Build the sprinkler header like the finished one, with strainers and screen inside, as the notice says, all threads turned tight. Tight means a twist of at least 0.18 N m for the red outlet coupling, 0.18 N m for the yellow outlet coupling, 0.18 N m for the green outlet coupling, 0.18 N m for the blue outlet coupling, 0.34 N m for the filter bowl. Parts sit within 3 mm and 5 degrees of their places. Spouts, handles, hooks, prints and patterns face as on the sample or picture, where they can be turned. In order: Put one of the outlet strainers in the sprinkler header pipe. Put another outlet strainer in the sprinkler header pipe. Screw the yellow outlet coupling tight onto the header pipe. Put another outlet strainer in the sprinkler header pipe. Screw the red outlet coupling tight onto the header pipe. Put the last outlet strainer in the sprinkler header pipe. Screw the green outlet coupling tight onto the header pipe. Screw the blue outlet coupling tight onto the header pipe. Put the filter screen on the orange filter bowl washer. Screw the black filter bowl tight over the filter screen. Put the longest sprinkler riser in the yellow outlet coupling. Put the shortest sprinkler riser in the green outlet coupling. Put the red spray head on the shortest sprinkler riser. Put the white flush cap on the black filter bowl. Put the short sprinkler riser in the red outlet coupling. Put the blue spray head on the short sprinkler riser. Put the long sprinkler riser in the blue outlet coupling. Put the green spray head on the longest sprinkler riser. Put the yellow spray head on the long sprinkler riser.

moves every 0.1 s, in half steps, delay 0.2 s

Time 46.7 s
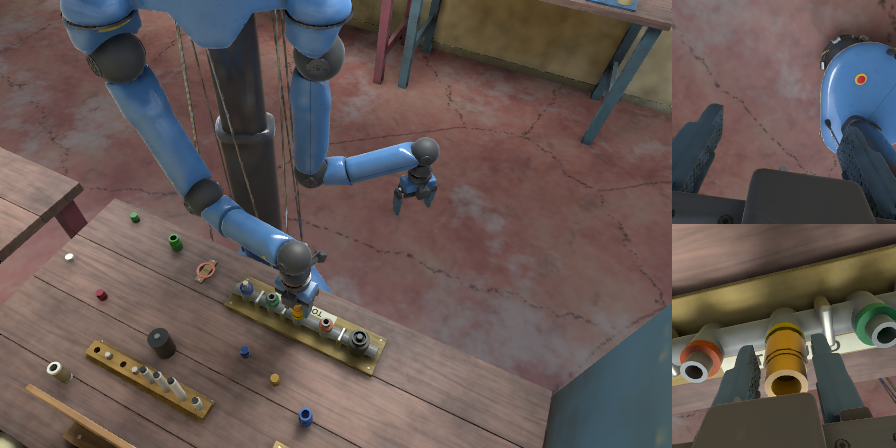C552 R484766384500600500408500538043e425719436 L567769473500600500405500468094e490733475

R500500500500398500500
R500498500500398500500
R500500500500398500500
R500500500499398501500
R500500500499398501500
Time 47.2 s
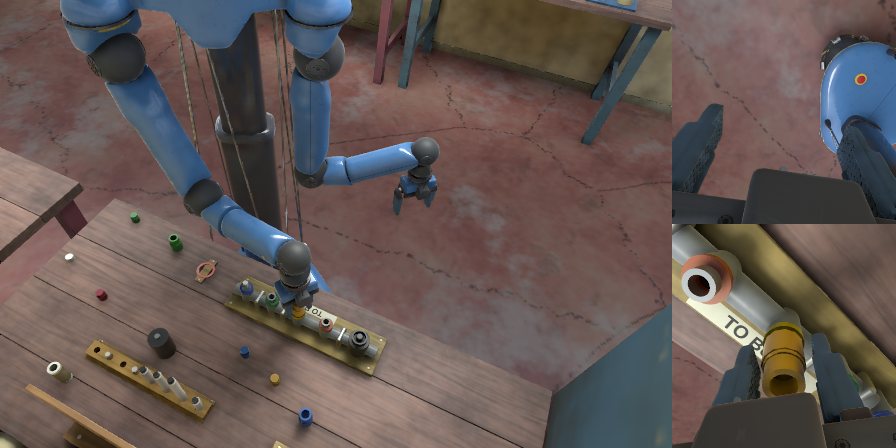C552 R484766384500600500417500444043e425719436 L567769473500600500405500468094e490733475

R501498501500398500500
R500498500500396500500
R500500500500398500500
R500500500500398500500
R500500500500398500500
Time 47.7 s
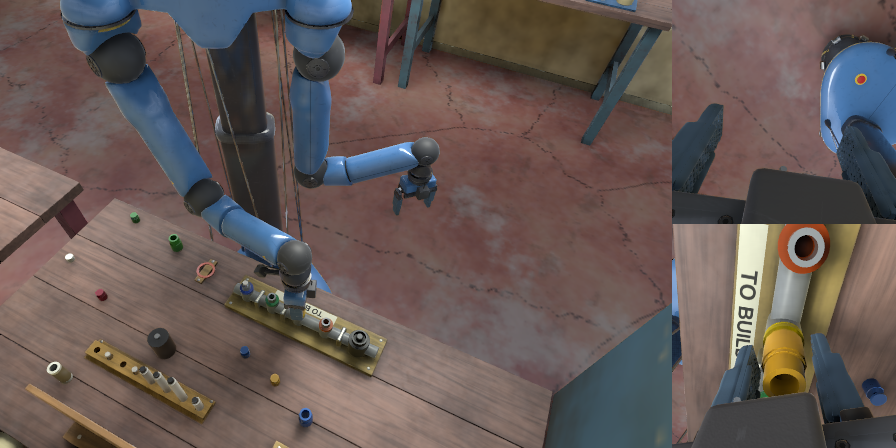C552 R484766384500600500501500400043e425719436 L567769473500600500405500468094e490733475

R499500501500398500500
R499500501500398500500
R500500500500398500500
R500498500500396500500
R500498500500396500500
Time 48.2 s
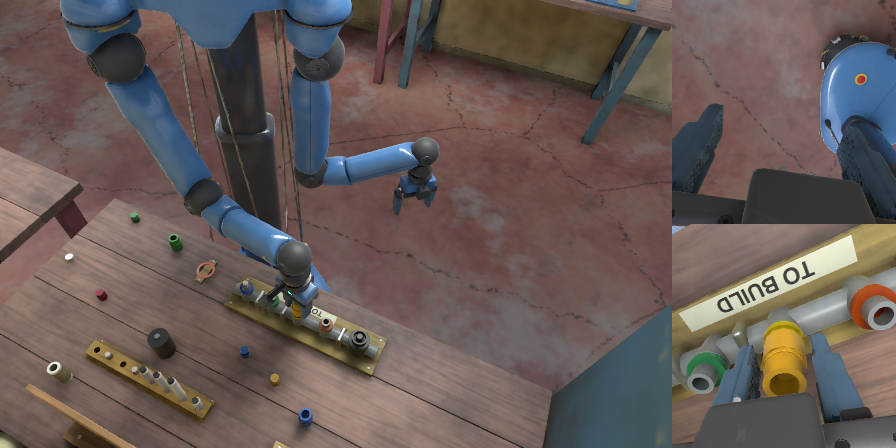C552 R484766384500600500584500445043e425719436 L567769473500600500405500468094e490733475

R500500500500398500500
R500500500500398500500
R500500500499406499500
R500500500499442499500
R499500501500480500500
